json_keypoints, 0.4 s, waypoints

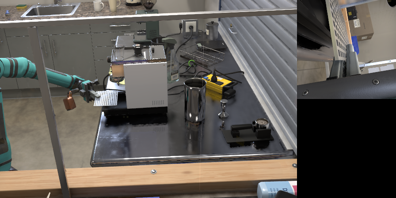R 590 153 73, 48 -88 -1, 3 0 100, 3. Base. Camera 568 -1562 959, 15 87 -47, 98 -19 -5
{"arm": {"points": [531.9, 258.6, 74.7, 589.3, 153.4, 61.6, 589.9, 153.4, 84.4]}, "base": [0.0, 0.0, 0.000]}

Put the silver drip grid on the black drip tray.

{"arm": {"points": [534.9, 263.1, 70.0, 592.6, 158.0, 58.4, 593.1, 158.0, 78.4]}, "base": [0.1, 0.1, 0.000]}
